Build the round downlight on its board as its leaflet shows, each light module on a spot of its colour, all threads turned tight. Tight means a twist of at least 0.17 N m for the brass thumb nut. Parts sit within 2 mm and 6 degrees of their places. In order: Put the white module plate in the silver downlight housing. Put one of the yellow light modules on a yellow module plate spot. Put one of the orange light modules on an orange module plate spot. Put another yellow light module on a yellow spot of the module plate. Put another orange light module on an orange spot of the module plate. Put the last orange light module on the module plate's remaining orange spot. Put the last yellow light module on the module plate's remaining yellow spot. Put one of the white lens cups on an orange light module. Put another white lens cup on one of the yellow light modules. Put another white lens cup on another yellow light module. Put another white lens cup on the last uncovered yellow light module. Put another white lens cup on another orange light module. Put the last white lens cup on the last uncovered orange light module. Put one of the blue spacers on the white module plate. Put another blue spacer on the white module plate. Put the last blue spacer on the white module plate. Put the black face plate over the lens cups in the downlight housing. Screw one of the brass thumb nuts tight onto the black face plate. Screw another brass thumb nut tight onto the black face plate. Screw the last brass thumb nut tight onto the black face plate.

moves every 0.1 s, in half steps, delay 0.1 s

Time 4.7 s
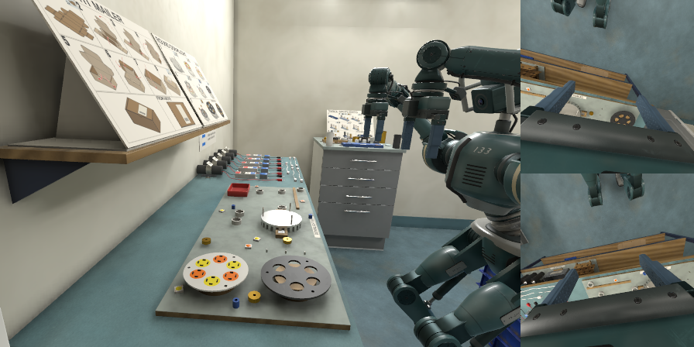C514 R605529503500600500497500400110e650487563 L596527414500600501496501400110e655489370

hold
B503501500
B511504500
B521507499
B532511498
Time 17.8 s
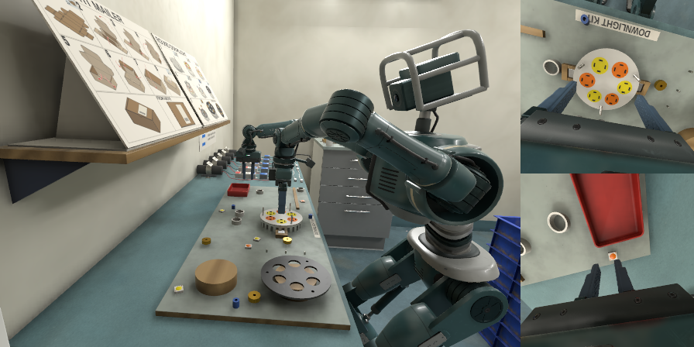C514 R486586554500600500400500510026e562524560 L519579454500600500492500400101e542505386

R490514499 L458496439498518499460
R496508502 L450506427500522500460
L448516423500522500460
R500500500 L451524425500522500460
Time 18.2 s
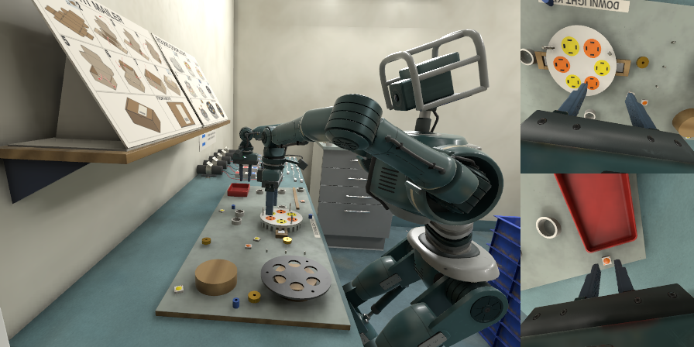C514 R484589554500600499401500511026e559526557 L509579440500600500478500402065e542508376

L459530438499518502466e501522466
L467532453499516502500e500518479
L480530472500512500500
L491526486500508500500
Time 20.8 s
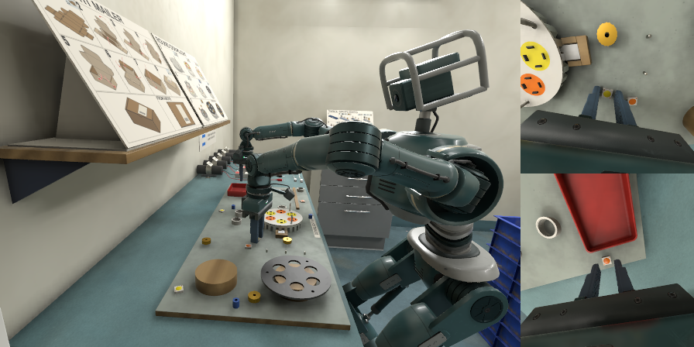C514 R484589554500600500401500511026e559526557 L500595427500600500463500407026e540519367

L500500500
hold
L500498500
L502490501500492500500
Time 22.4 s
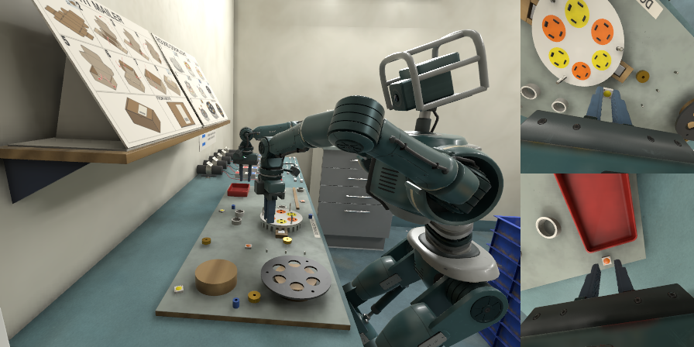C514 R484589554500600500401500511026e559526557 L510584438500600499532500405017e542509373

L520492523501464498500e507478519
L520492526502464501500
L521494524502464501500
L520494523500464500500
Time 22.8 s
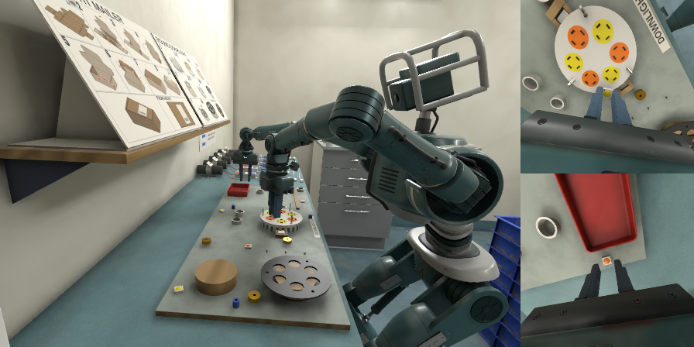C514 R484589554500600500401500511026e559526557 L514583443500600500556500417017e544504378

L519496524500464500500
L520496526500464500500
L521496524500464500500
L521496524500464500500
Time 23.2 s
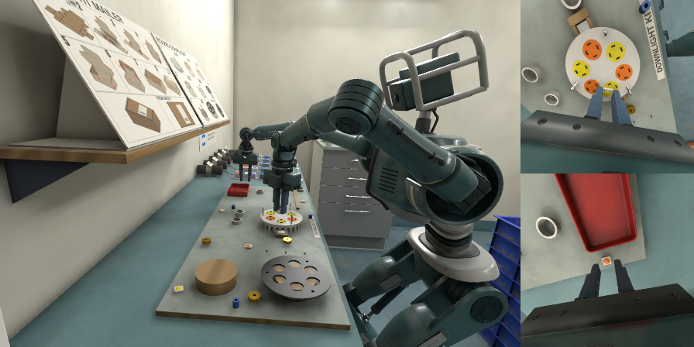C514 R484589554500600500401500511026e559526557 L518582448500600500577500436017e545501382

L521498524500464500500
L521498524502466501500e510480525
L520498523503466500500e512480526
L519500524501464498500e509484526
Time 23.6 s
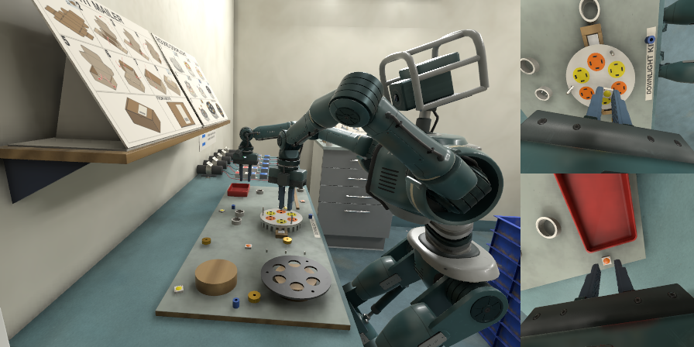C514 R484589554500600500401500511026e559526557 L524581454500600500592500462017e547496389

L520502523500464500500e508488528
L520504523500464500500
L518506521500466500500
L512512516500476500500
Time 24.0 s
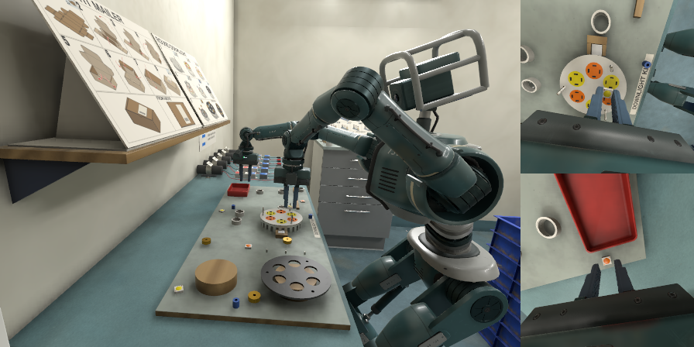C514 R484589554500600500401500511026e559526557 L527582458500600500599500485017e548494393

L506516508500486500500
L503514503
L500510500
hold
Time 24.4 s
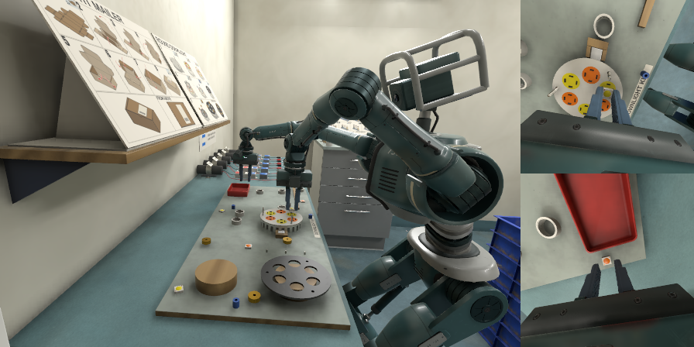C514 R484589554500600500401500511026e559526557 L529585460500600500600500494017e548494397

hold
hold
R500520500 L501506498
R503538500 L501512498
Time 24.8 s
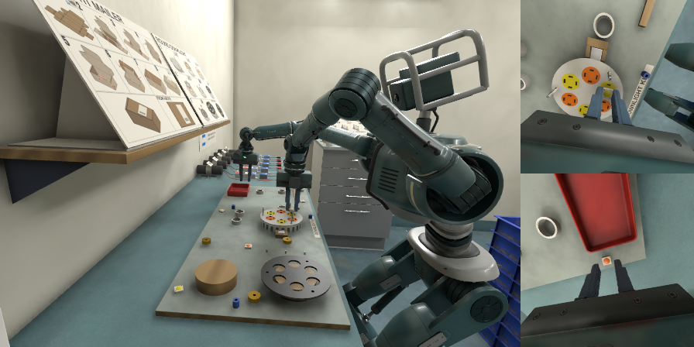C514 R484589554500600500401500511026e559526557 L529585460500600500600500494017e548495397

R503536500 L500514500
R500522500 L500510500
R499512502 L500508500
R500508500 L500506500
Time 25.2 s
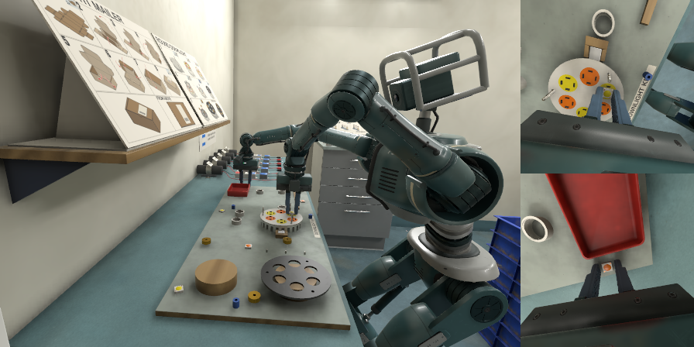C514 R484596554500600500401500511026e559528558 L529588460500600500600500494017e548496397

R500508500 L500504500
R500508500501500498500
hold
hold
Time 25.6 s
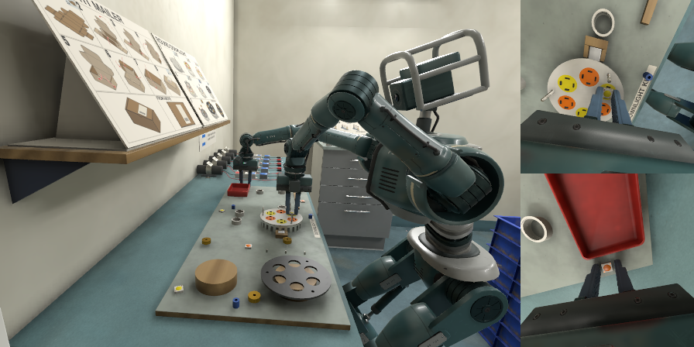C514 R484596554500600500401500511026e559529557 L529588460500600500600500494017e547496397

R500502500 L500502500
R500496500 L500500500
L500498500
hold
R500498500500500500483 L499500502500500500510
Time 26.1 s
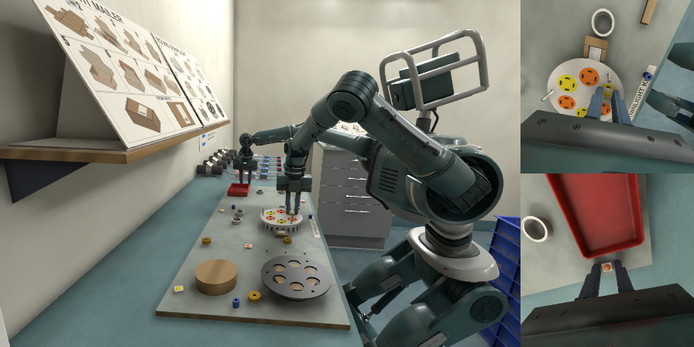C514 R485595554500600500401500511026e559528557 L529588460500600500600500494017e547496397

L499500502500500500506
L500500500
hold
R500498500 L500496500
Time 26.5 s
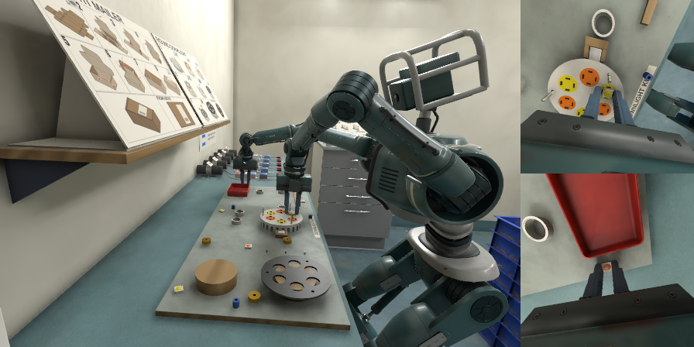C514 R485595554500600500401500511016e559528557 L529588460500600500600500494023e547496397

R500484500 L500482500
R500466497 L498464499
R501454496500498500500 L498450496
R504452490500492500500 L494448492500500500503
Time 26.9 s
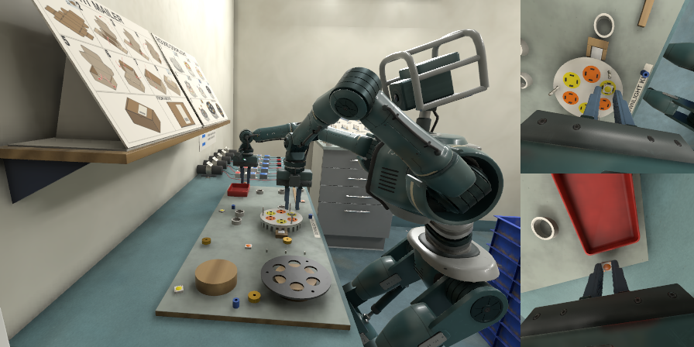C514 R484590553500600500401500511016e559527557 L529582460500600500600500494023e548494396

R512462471500482500500 L480460472e512486471
R519474451500472500500 L461476447
R524480436500466500500 L447488427
R527484430498464499500e511478502 L438492413
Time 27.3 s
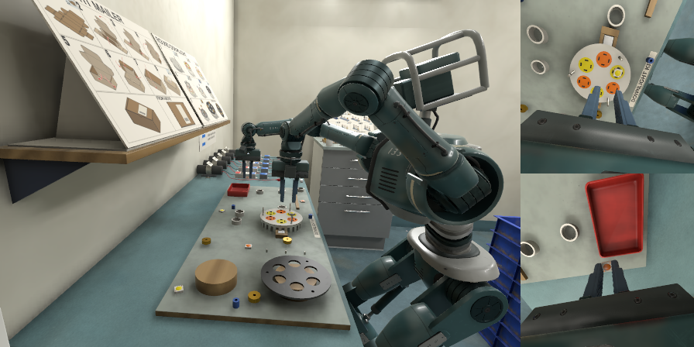C514 R488583546500600500400500495016e561522558 L523575452500600500600500494026e551492389

R528488429498462499500 L434494408
R528490429500462500500 L436498409
R528492429500462500500 L435500411e493534438
R528492426498462499500 L436502412e489544440
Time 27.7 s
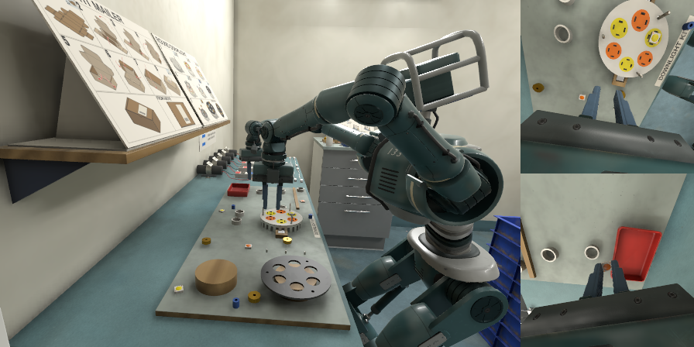C514 R494580530500600500406500467016e563518559 L509574432500600500600500494026e550496375

R528492426498464499500 L442506420e489544448
R526494427500464500500 L451510431e493534465
R528494429500462500500 L464512450
R528494429498462499500 L477512469
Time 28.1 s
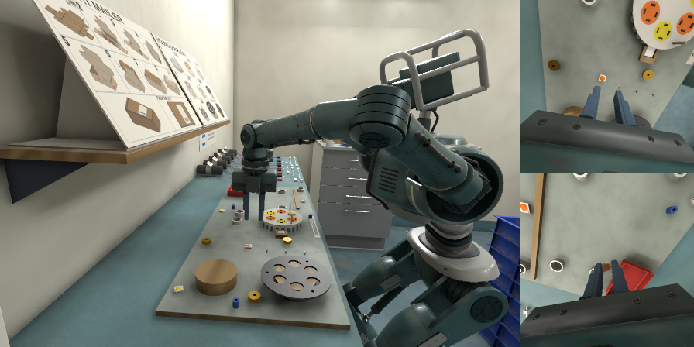C514 R500578514500600500419500442016e563516557 L497575416500600500600500494026e548505363

R528494429498462499500 L489508485
R529498427500462500500
R528498426500462500500e483488471
R528498429500464500500e482486469
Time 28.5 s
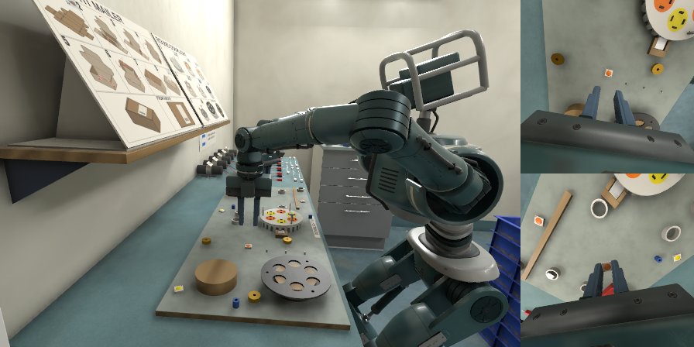C514 R507577498500600500439500421016e560515553 L495577413500600500600500494026e548507362

R528496429500464500500
R529498427498462499500
R528500426498462499500 L500500500500498500500
R526502427500464500500
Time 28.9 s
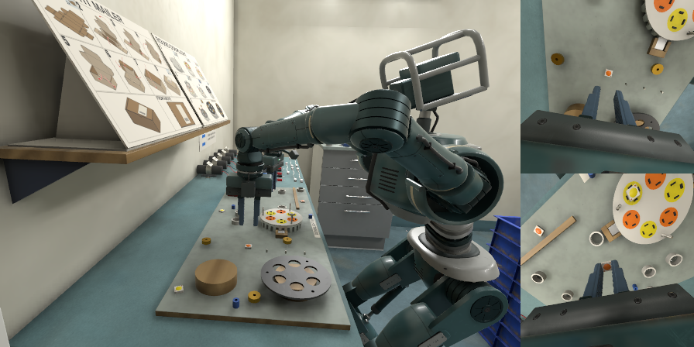C514 R513577482500600500464500407016e556512545 L495577413500600500600500494026e548506362

R527504433500466500500
R523504440500468500500
R517506454500474500500e488496468
R512510468500482500500
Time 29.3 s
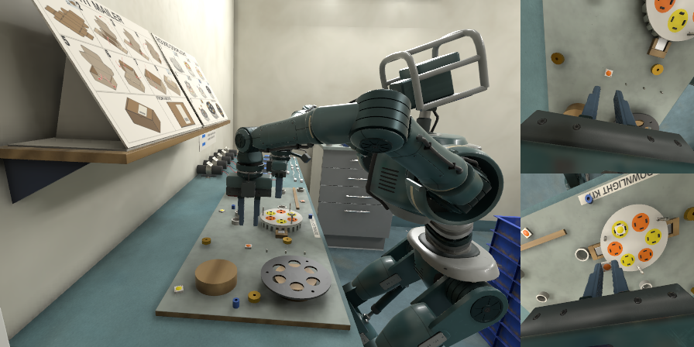C514 R518578468500600500489500401016e551513537 L495577413500600500600500495026e548506362

R508510485
R501508496498498499500
hold
hold
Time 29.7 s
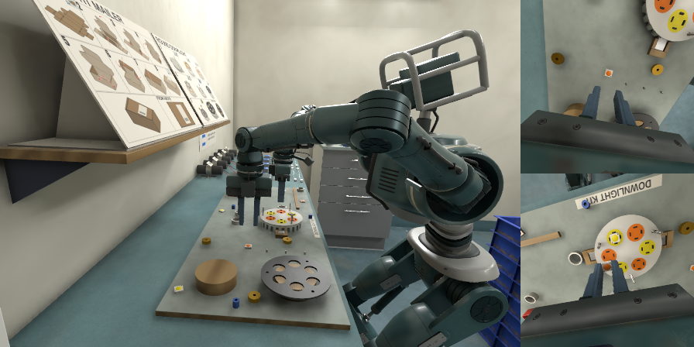C514 R520580465500600500494500400016e550513534 L495577413500600500600500495026e548507362

hold
R503504497
R505508491500498500500
R504518493
R501526498
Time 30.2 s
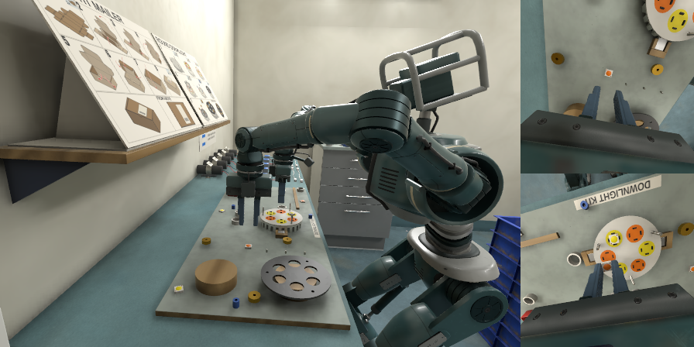C514 R520580465500600500495500400016e549513533 L495576413500600500600500495026e548507362

R500530500
R500526500
R500520500
R500514500
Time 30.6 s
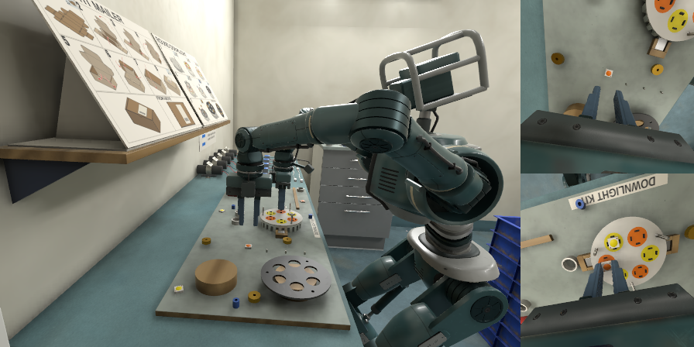C514 R520586464500600500495500400016e548516533 L495577413500600500600500495026e548507362

R500510500
R500506500
hold
hold
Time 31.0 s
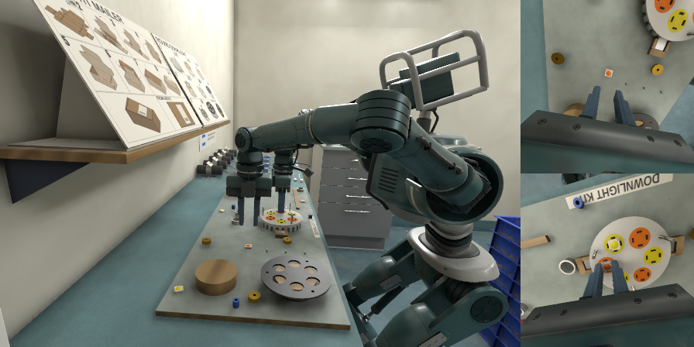C514 R520588464500600500495500400016e548517533 L495576413500600500600500495026e548507362

hold
R500500500500500500510
R500498500500500500506
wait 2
R500496500
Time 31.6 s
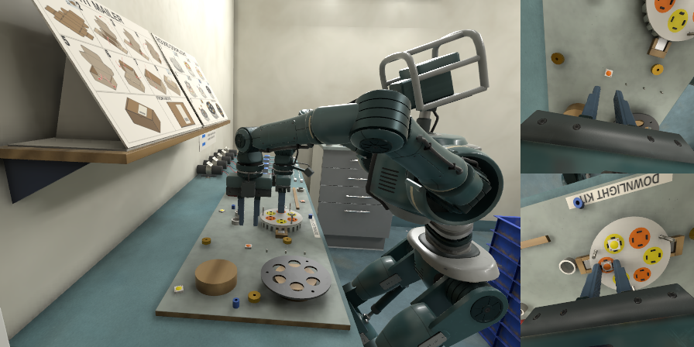C514 R520588464500600500495500400022e548517533 L495577413500600500600500495026e548507362

R500482500
R500466500
R496454502502502501500
R489450504502504501503e510474498
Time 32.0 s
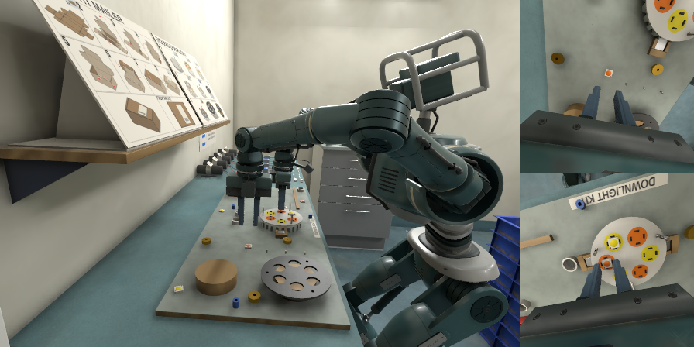C514 R520584464500600500495500400022e548515533 L495577413500600500600500495026e548507362

R467464508502510504500e505480491
R438484513503518505500e498494485
R415498521505524507500
R398504525505528510500
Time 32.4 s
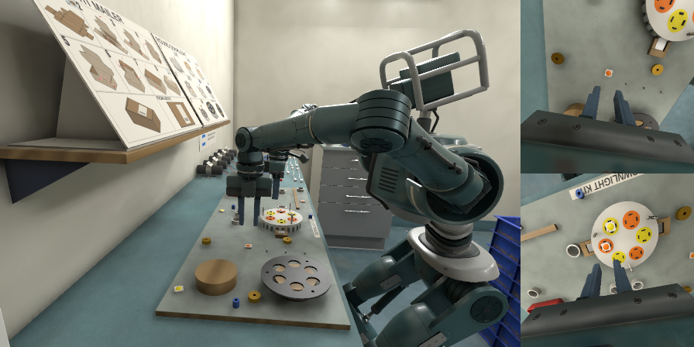C514 R513577466498600501487501401023e549512531 L495577413500600500600500495026e548507362

R393510526504530511500
R391516527504530511500
R394518527504528511500
R401522525504526511500
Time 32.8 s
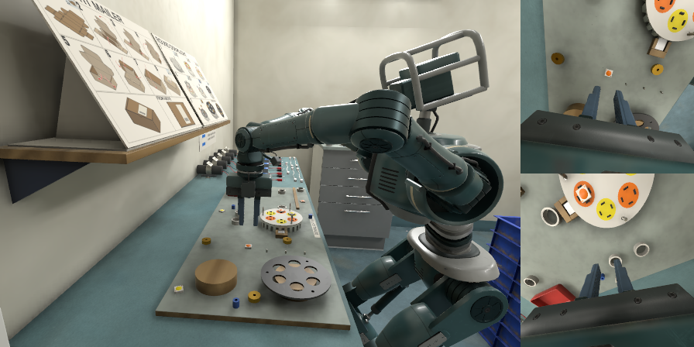C514 R490578471492600505466502406025e545516524 L495577413500600500600500495026e548507362

R415528521504524511500
R432530517502520510500
R454528510501514508500
R475526505502510507500
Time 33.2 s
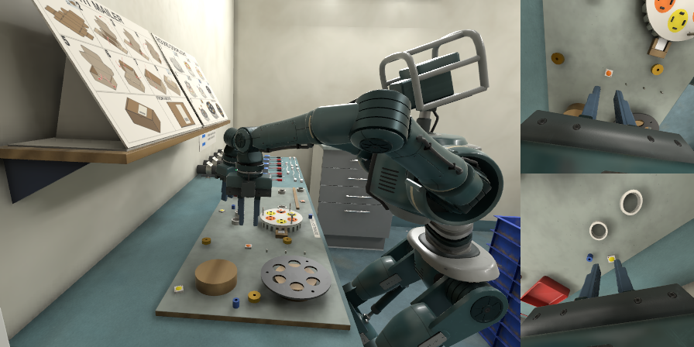C514 R471584476487599509449501414025e541525513 L495577413500600500600500495026e548507362

R489518501
R497510500
R500504500499500502500
hold
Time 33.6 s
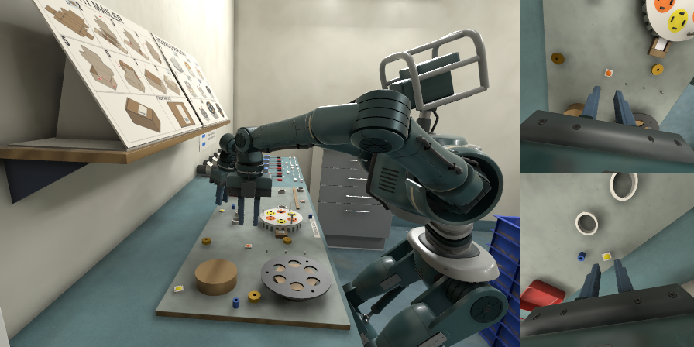C514 R468588476484598511445501416025e540528510 L495577413500600500600500495026e548507362

hold
hold
R501522498500492500500
R501540498500486500500
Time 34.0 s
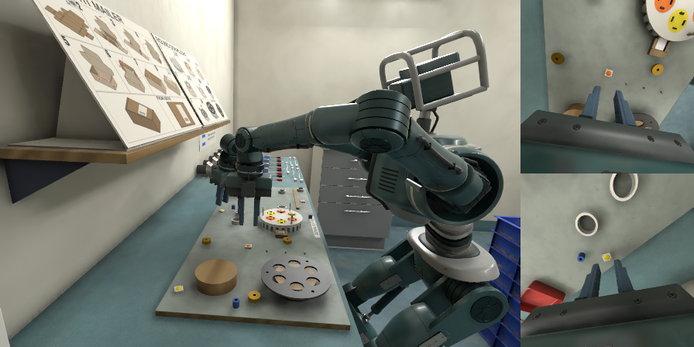C514 R468588476484598510445500416025e540527511 L495577413500600500600500495026e548507362

R501536498500490500500
R501522498500496500500
R500512500
R500508500
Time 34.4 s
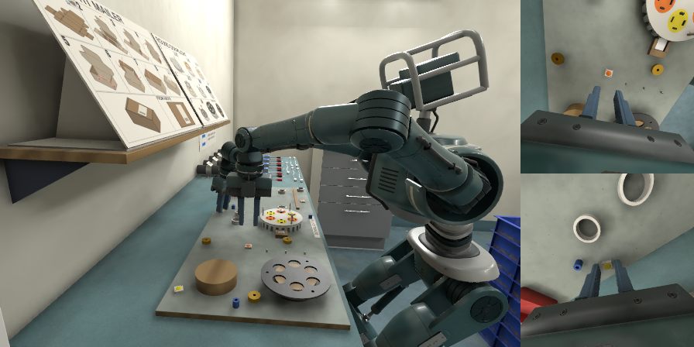C514 R468595476483598509451500413025e540531512 L495577413500600500600500495026e548507362

R500506500
hold
hold
R500500500
R500496500
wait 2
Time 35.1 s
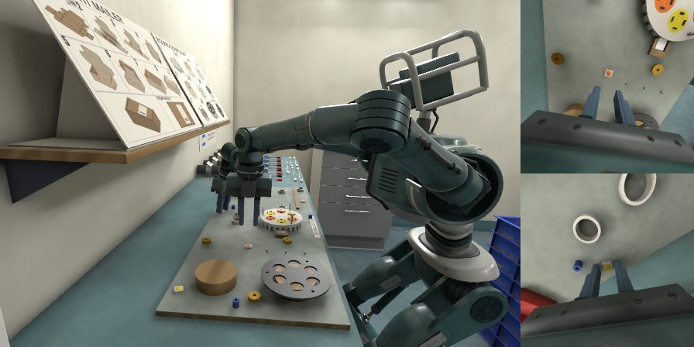C514 R468595476483598509451500413025e540531512 L495577413500600500600500495026e548507362

R498498499500500500484
hold
R501500498
hold
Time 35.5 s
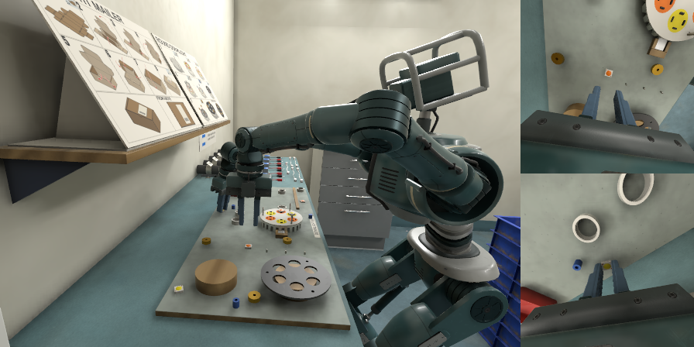C514 R468595476483598509451500413017e540531512 L495577413500600500600500495026e548507362

R500498500500502500500 L500500497
R503488500500508500493 L499498483
R507474498498514499500 L499496465
R519462493498524499500e505468497 L497496449e512516462
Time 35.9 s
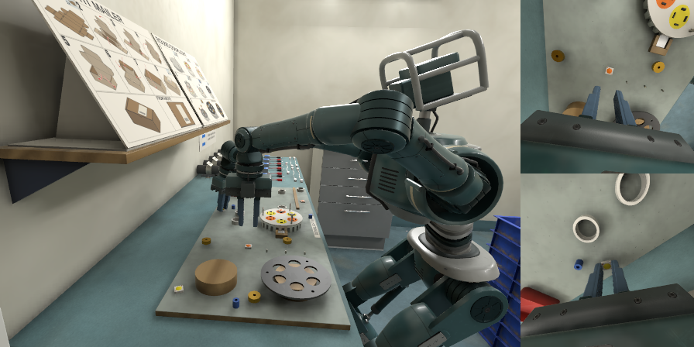C514 R469593476484598510448500415017e540530512 L494576410500600500600500495026e549507361

R532460488498532499500 L496498441e513522458
R540462485498536499500 L497502449e512518465
R547470483497536497500 L501506466
R551474481497536497500 L499506483
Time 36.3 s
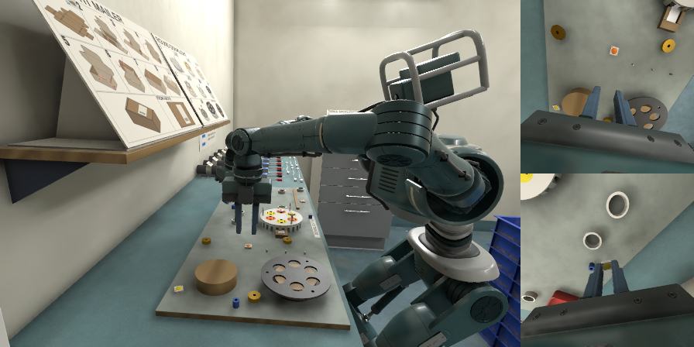C514 R476585473487598512429499430017e542523513 L494576399500600501600500495026e552510353

R552478480500536497500
R552482480500536497500 L500500500
R554486478500538500500
R554488478500538500500
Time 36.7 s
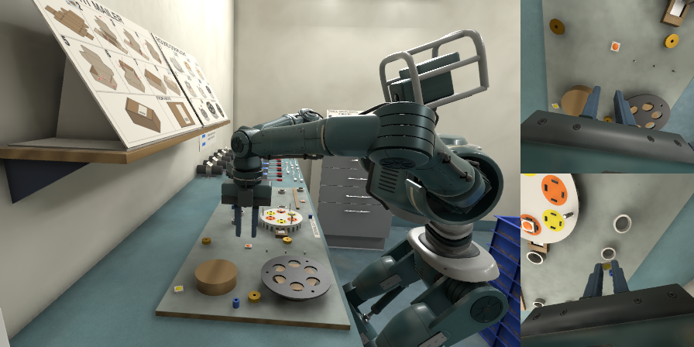C514 R488580469492599514413500451017e544516514 L494577398500600500600500495026e552511351

R555490479501536498500
R557492478501536498500
R557494478500536500500
R555496476502536501500
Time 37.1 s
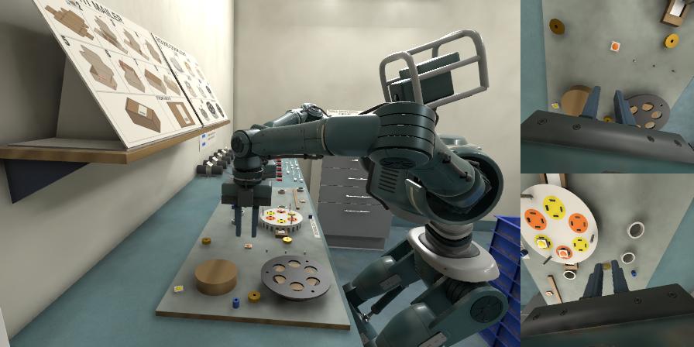C514 R500578464497598517403500477017e546511515 L494577398500600500600500495026e552511351

R552502480503536500500e509478489
R541512483503530500500
R529522488502522501500
R515528495500512500500
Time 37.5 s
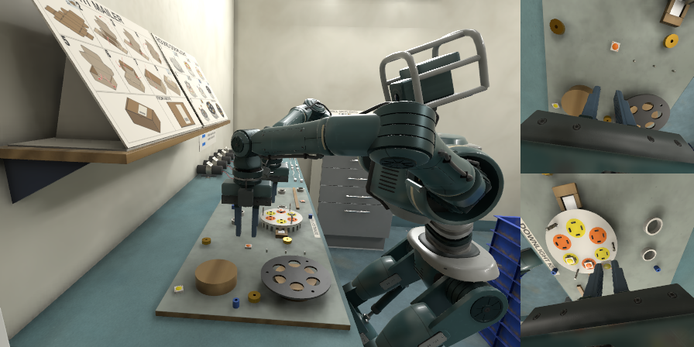C514 R510580460500598519400500501017e547507513 L494577398500600500600500495026e552511351

R504528498
R500520500
R500512500500500500500
hold
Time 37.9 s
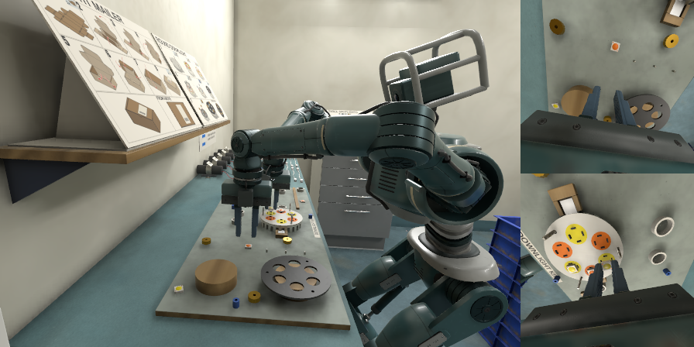C514 R511585460501598519400500505017e546509512 L494577398500600500600500495026e552511351

hold
hold
R502506501
R500512503
R500514503
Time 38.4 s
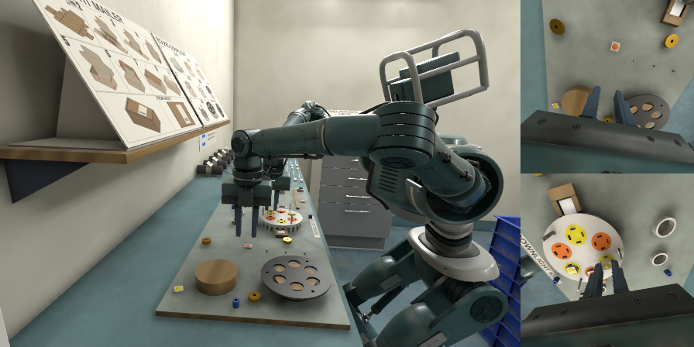C514 R512586460501598519400500505017e546509512 L494577398500600500600500495026e552511351

R500510503
R500508500
R500508500
hold
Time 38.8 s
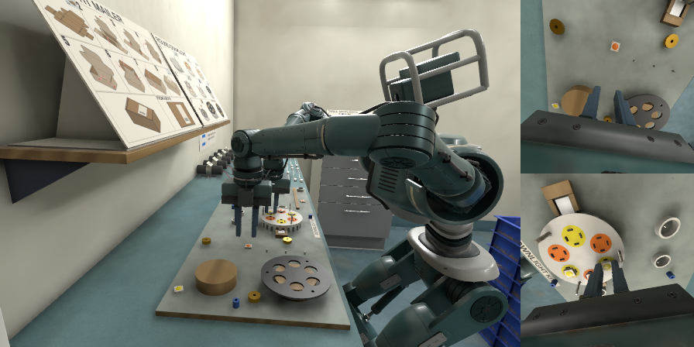C514 R512588460501598519400500505017e546510513 L494577398500600500600500495026e552511351

hold
R500500500
R500498500500500500510
R500498500500500500506
hold
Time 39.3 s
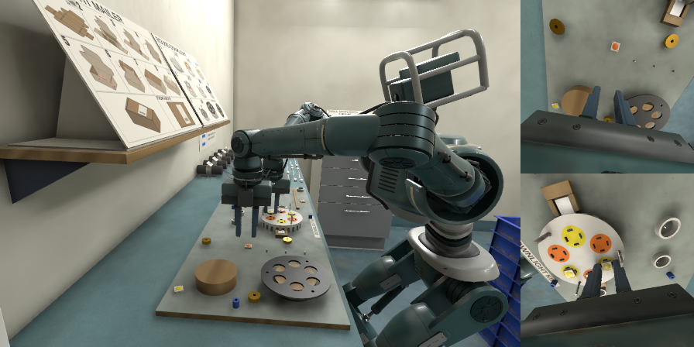C514 R511588460501598519400500505026e546511513 L494577398500600500600500495026e552511351

hold
R500498500
R500482500
R500464500
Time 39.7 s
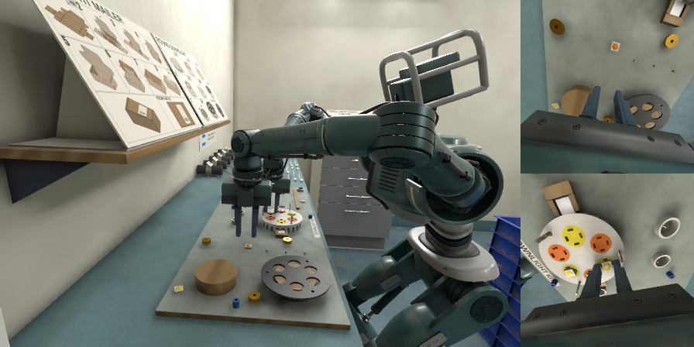C514 R512587460501598519400500505023e546510513 L494577398500600500600500495026e552511351

R503454503500498500500
R505454507498492499500 L500500503
R514468518498480496500 L501502520
R520484528497468495503 L501504538
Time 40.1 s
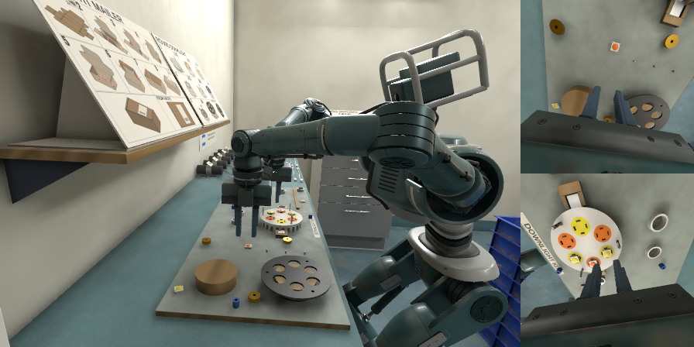C514 R512578461501598518400501500023e548507514 L494577398500600500600500495026e552511352

R525494535495464493500 L502512558
R527498537495462493500 L503520569
R527502537495462493500e516496549 L504532562
R527502537497462495500 L503540548
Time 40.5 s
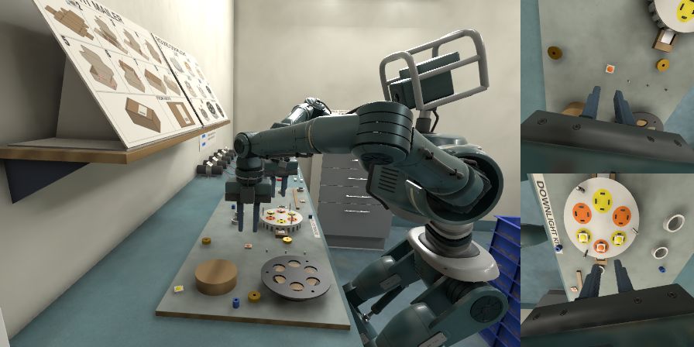C514 R518576469500599515404505472026e550506525 L494580411500600500600500495026e548511358

R528502535497464495500 L502538528
R528502535497464495500 L499530513
R527504537497464495500 L500520503
R527504537497462495500 L500510500
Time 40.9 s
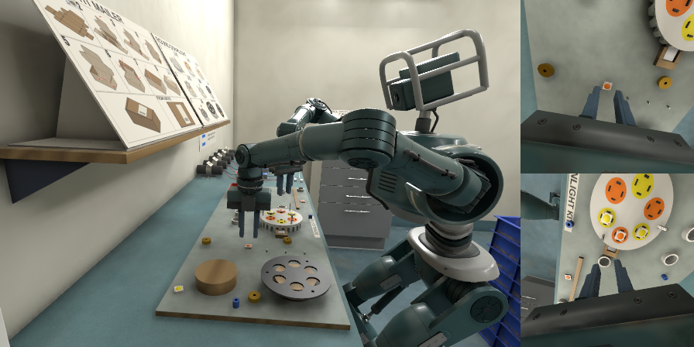C514 R524577477500599513416507447026e554506536 L495588417500600500600500495026e544514363

R527504537497462495500
R527506537497462495500
R527506537495464496500
R527506537495464496500
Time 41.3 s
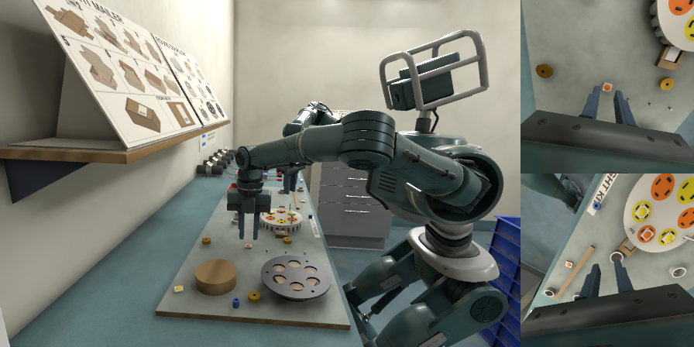C514 R530578485500600510435507425026e558509546 L495588417500600500600500495026e544514363

R527506537495462496500
R526508534497462497500e528514541
R526508534497464497500e531510538 Le500494506
R525510535497464497500
